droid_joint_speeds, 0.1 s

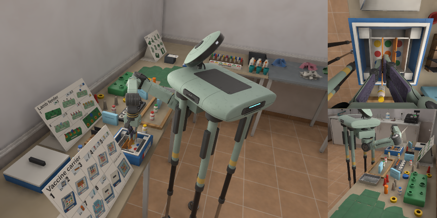R joints -32 108 -72 116 -66 97 24, 197 399 103, 0 0 -100, 78 62 0, 2. Torso joints 600. Base. Camera -730 871 949, 68 -50 -53, -55 -83 7

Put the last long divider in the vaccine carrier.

[-0.02, -0.14, -0.02, 0.06, -0.12, 0.03, 0.05, 1.00, 0.002, 0.000, 0.000, 0.00]
